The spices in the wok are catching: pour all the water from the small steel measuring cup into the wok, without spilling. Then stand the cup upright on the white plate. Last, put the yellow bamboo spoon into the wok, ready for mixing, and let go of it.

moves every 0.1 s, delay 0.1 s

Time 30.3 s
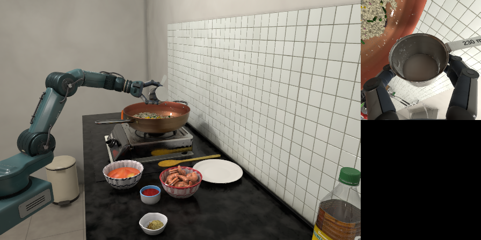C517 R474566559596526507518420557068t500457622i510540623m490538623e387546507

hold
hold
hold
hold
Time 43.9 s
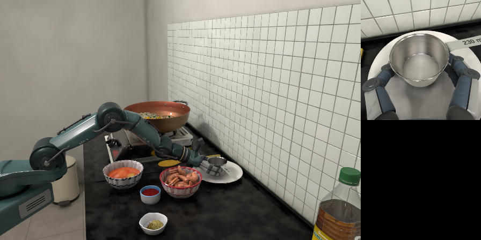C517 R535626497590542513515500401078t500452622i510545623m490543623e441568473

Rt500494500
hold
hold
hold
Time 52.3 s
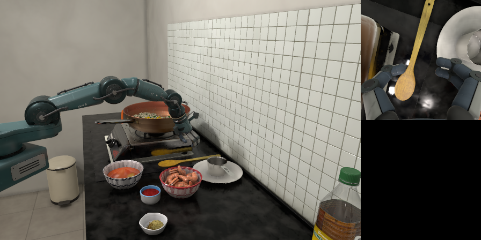C517 R511613520534592519563493422044t500470608i510529609m490529609e440547489

hold
hold
hold
hold
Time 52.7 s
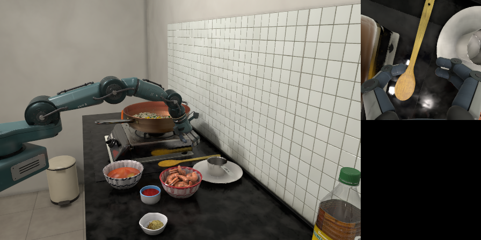C517 R511613520534592519563493422044t500470608i510529609m490529609e440547489

hold
hold
hold
hold
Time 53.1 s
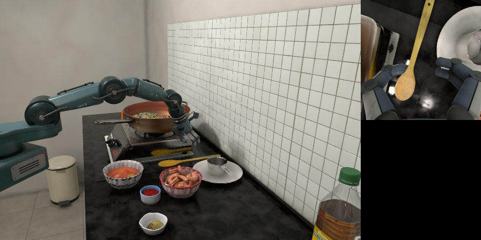C517 R511613520534592519563493422044t500470608i510529609m490529609e440547489

hold
hold
hold
hold
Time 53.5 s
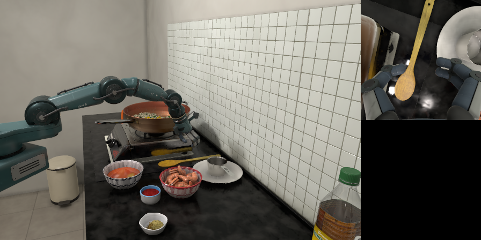C517 R511613520534592519563493422044t500470608i510529609m490529609e440547489

hold
hold
hold
hold
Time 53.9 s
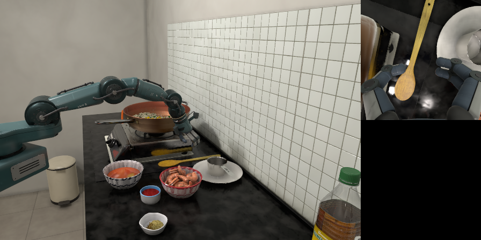C517 R511613520534592519563493422044t500470608i510529609m490529609e440547489

hold
hold
hold
hold
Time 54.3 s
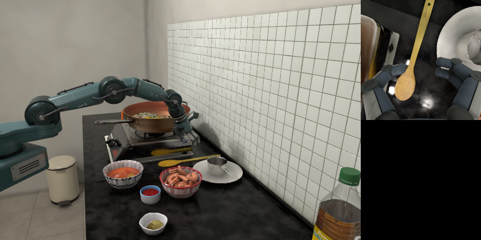C517 R511613520534592519563493422044t500470608i510529609m490529609e440547489

hold
hold
hold
hold
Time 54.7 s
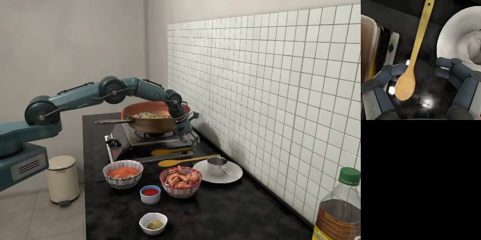C517 R511613520534592519563493422044t500470608i510529609m490529609e440547489

hold
hold
hold
hold
